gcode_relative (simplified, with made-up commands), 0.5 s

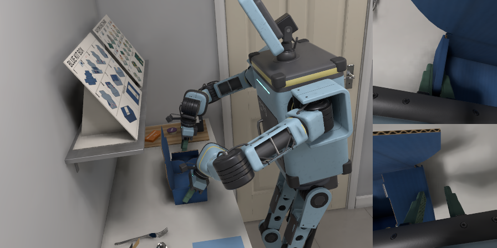R 428 -150 980, 26 -1 -97, -2 -100 0, 36. L 451 101 897, 56 -1 -83, -2 -100 0, 9. Base. Camera 457 1231 1759, -4 -90 -43, -99 9 -11

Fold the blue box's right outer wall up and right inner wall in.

T1 G91 G1 X8.1 Y30.5 Z-3.5 A-0.8 B-17.3 C0.0 S67.4
T2 G91 G1 X0.0 Y0.0 Z0.0 A0.0 B0.0 C0.0 S6.7
